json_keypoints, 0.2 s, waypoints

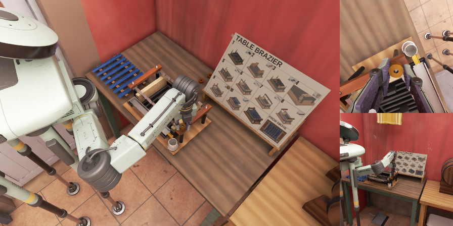R 550 -217 171, 0 0 -100, -98 20 0, 25. Base. Camera 281 -621 1022, 25 48 -84, 89 -46 0
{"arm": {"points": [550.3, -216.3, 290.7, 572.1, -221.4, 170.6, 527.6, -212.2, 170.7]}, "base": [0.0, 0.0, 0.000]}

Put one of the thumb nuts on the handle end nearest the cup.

{"arm": {"points": [549.9, -215.4, 290.8, 565.0, -228.6, 170.7, 533.5, -202.5, 170.8]}, "base": [0.0, -0.1, 0.000]}
